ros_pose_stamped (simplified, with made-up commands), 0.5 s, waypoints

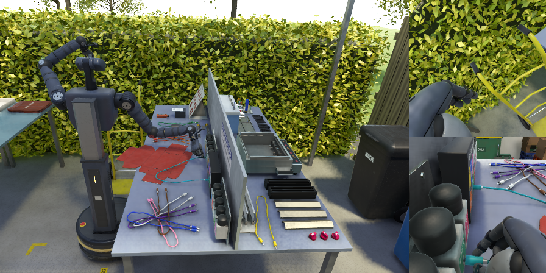R -54 -759 72, -16 -56 -81, -96 27 1, 0, tips 7 43 121, 15 63 126, 7 45 63, -10 43 56, -22 42 51. L 528 147 589, 0 0 -100, -100 0 0, 96, tips 15 12 123, 21 -106 124, 4 -106 125, -13 -107 122, -28 -104 102. Base. Camera -1731 -629 1081, 89 -7 -45, -6 -100 4
right_pose: {position: {x: -0.0542, y: -0.7591, z: 0.0723}, orientation: {x: 0.575, y: -0.759, z: 0.182, w: 0.245}}
right_gripper: {position: 0.0000}
right_thumb: {thumb_x: 0.0070, thumb_y: 0.0426, thumb_z: 0.1212}
right_index: {index_x: 0.0154, index_y: 0.0631, index_z: 0.1256}
right_middle: {middle_x: 0.0066, middle_y: 0.0449, middle_z: 0.0629}
right_ring: {ring_x: -0.0099, ring_y: 0.0426, ring_z: 0.0561}
right_little: {little_x: -0.0221, little_y: 0.0415, little_z: 0.0508}
left_pose: {position: {x: 0.5280, y: 0.1471, z: 0.5893}, orientation: {x: 0.707, y: -0.707, z: 0.002, w: 0.001}}
left_gripper: {position: 0.0960}
left_thumb: {thumb_x: 0.0151, thumb_y: 0.0120, thumb_z: 0.1231}
left_index: {index_x: 0.0211, index_y: -0.1056, index_z: 0.1242}
left_middle: {middle_x: 0.0040, middle_y: -0.1062, middle_z: 0.1253}
left_ring: {ring_x: -0.0125, ring_y: -0.1069, ring_z: 0.1215}
left_little: {little_x: -0.0281, little_y: -0.1044, little_z: 0.1022}
base: {forward: 0.0000, left: 0.0000, turn_left: 0.000}

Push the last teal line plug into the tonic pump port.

right_pose: {position: {x: -0.0498, y: -0.7688, z: 0.0703}, orientation: {x: 0.583, y: -0.751, z: 0.192, w: 0.244}}
right_thumb: {thumb_x: 0.0178, thumb_y: 0.0674, thumb_z: 0.1082}
right_index: {index_x: 0.0220, index_y: 0.0291, index_z: 0.1092}
right_middle: {middle_x: 0.0065, middle_y: 0.0443, middle_z: 0.0632}
right_ring: {ring_x: -0.0100, ring_y: 0.0426, ring_z: 0.0565}
right_little: {little_x: -0.0214, little_y: 0.0413, little_z: 0.0521}
left_pose: {position: {x: 0.5300, y: 0.1417, z: 0.5895}, orientation: {x: 0.707, y: -0.707, z: 0.000, w: 0.001}}
